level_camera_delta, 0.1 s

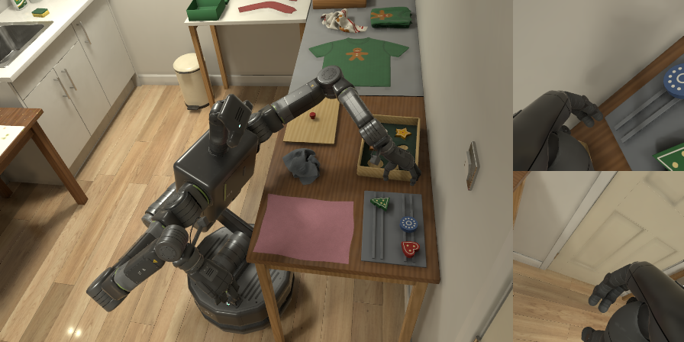R -230 1042 558, 0 100 0, 87 0 -49, 25, tips 15 26 125, 24 67 126, 6 67 125, -10 40 66, -21 39 59. L 349 1149 1002, -1 100 1, -96 -1 28, 72, tips 15 -3 125, 24 -90 126, 6 -90 125, -10 -41 66, -22 -39 60. Base. Camera 1232, -10 72 69, 99 14 0

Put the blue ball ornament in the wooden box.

R500500500500500500501t500501499i500500500m500500501r500500500l500500500 L502500443500529499500t500500500i500500500m500500500r500500500l500500500 B500500500
